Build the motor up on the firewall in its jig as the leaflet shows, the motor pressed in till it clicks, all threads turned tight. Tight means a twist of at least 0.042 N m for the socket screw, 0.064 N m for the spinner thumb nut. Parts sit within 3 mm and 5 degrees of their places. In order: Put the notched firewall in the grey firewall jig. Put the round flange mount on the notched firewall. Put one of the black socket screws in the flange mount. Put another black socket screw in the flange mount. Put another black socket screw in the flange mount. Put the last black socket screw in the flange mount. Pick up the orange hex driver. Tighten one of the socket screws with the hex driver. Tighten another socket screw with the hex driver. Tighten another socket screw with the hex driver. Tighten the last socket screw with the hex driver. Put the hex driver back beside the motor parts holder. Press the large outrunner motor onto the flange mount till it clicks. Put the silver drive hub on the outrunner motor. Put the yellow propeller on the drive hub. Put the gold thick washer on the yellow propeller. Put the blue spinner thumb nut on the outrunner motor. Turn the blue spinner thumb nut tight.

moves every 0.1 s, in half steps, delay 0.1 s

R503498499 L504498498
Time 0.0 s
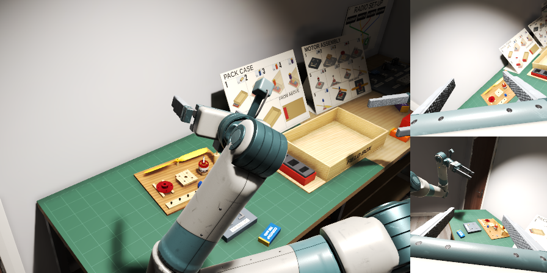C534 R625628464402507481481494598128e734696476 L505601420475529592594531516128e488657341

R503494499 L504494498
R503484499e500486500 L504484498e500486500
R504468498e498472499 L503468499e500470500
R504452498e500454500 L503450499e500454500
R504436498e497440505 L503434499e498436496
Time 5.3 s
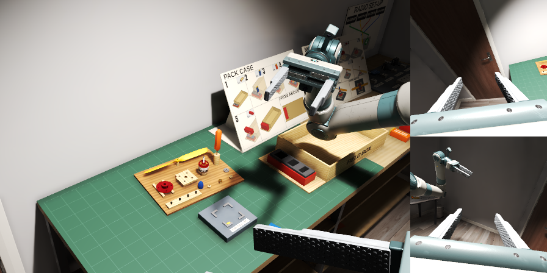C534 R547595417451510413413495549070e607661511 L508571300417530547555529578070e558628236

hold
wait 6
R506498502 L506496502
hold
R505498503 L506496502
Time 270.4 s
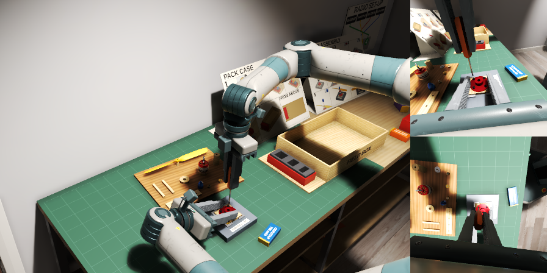C534 R526680452501600500553500415020e579611518 L527699447570537561566500425045e539673344

R501510498
hold
R501506498
hold
R499506497500506500500
R499506497500542500500
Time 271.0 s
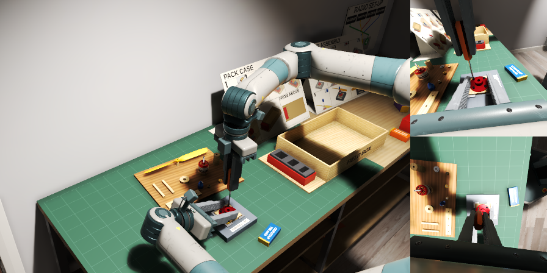C534 R526681452501600500553500415020e578611518 L527699446570537561566500425045e539672344

R499506497500584500500
R501506498499620502500
R501506498501638503500
R501506498501644503500e502518497
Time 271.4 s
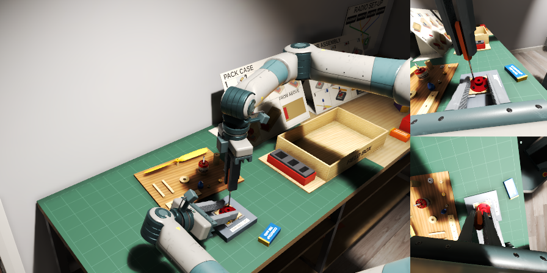C534 R526681452501600500515500401020e579613517 L527699446570537561566500425045e539672344

R499506497502646501500
R499506497500646500500
R500506500502646501500
R500506500501646503500
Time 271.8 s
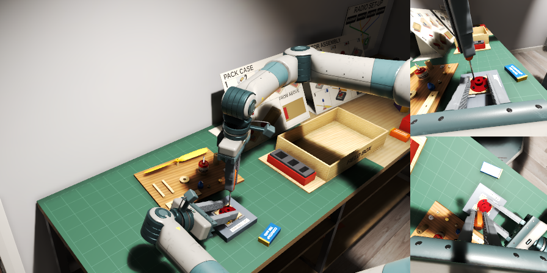C534 R526681451501600500443501418020e579615517 L527699446570537561566500425045e539672345

R500506500502648501500
R500506500502648501500
R500506500502640501500
R500506500502604501500
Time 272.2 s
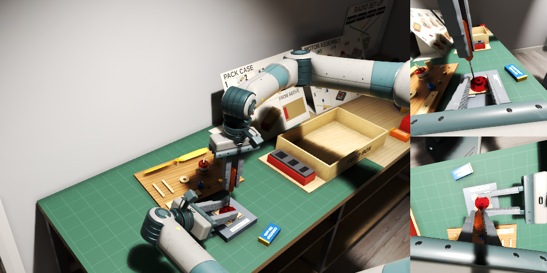C534 R526681451501600499402501481020e579619517 L527699446570537561566500425045e539672344

R500506500502562501500
hold
hold
hold
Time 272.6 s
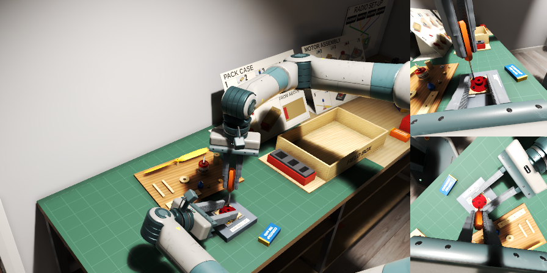C534 R526681451501600499401501516020e580620516 L527699446570537561566500425045e539672345

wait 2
R502504501
R502500501
R502496501
R502490501
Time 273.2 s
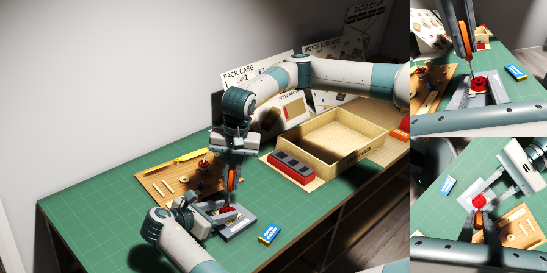C534 R526681451501600500401501517020e580620516 L527699446570537561566500425045e539672345

R501478498
R502472497
hold
hold
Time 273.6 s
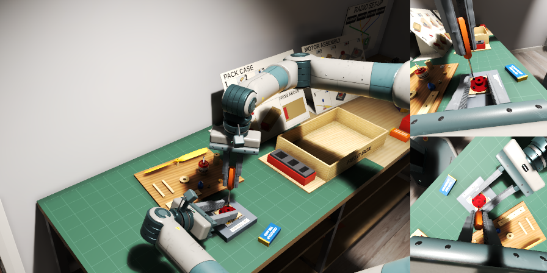C534 R526678452500600500401500517020e580619517 L527699447570537561566500425045e539672344

R501494498
hold
hold
hold
R499498497500486500500
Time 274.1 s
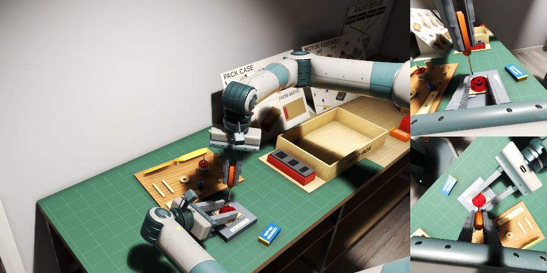C534 R526678452500600500401500517020e579618517 L527699447570537561566500425045e539672344

R497498493500466500500
R497498493500432500500
R499498494500404500500
R499498497500382500500
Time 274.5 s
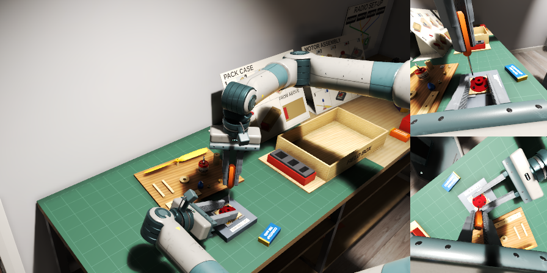C534 R525678451501600500402501482020e579617516 L527699446570537561566500425045e539672344

R501498498499374502500
R501498498499370502500
R503498499500368500500
R501498498500368500500
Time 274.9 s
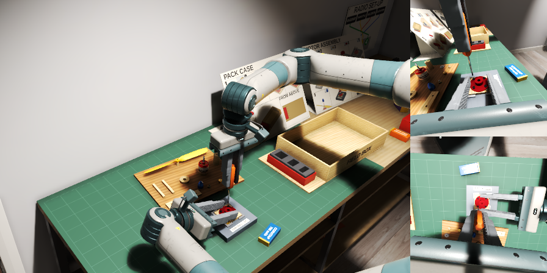C534 R526678451500600500435500424020e579615517 L527699447570537561566500425045e539672344

R501498498500366500500
R501498498500366500500
R501498498500366500500e496478502
R501498498500368500500
